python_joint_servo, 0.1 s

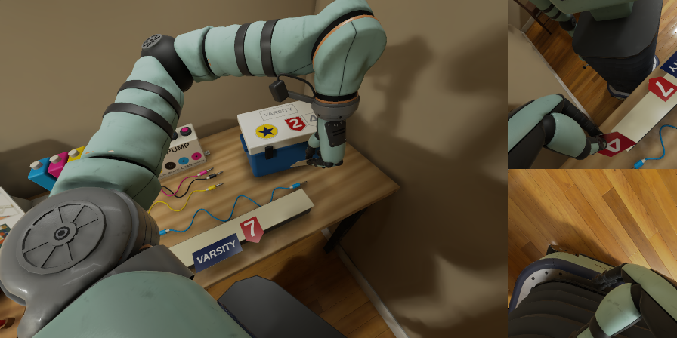R joints -13 6 3 35 87 -40 51, 57 -211 404, 35 82 -45, -28 -37 -89, 81, tips 13 -10 103, 18 89 104, 3 90 105. L joints 97 58 -64 116 -104 108 105, 391 120 1057, 23 40 -89, 44 77 46, 0, tips 13 -33 104, 15 -41 105, 5 -38 52. Torso joints 228. Base. Head 36 44. Camera 131 48 1347, 48 42 -77, 58 -81 -8
right.servo_j([-0.225, 0.103, 0.054, 0.610, 1.518, -0.701, 0.896])
right.gripper.move(0.081)
right.move_thumb(0.013, -0.010, 0.103)
right.move_index(0.018, 0.089, 0.104)
right.move_middle(0.003, 0.090, 0.105)
left.servo_j([1.696, 1.020, -1.113, 2.021, -1.820, 1.893, 1.840])
left.gripper.move(0.000)
left.move_thumb(0.013, -0.033, 0.104)
left.move_index(0.015, -0.041, 0.105)
left.move_middle(0.005, -0.038, 0.052)
torso.move(0.228)
base.move(0.000, 0.000, 0.000)
head.move(0.626, 0.769)

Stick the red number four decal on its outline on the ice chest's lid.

right.servo_j([-0.226, 0.103, 0.053, 0.612, 1.517, -0.700, 0.899])
left.servo_j([1.702, 1.017, -1.114, 2.013, -1.818, 1.899, 1.835])
left.move_thumb(0.014, -0.041, 0.102)
left.move_index(0.016, -0.034, 0.102)
left.move_middle(0.005, -0.037, 0.053)
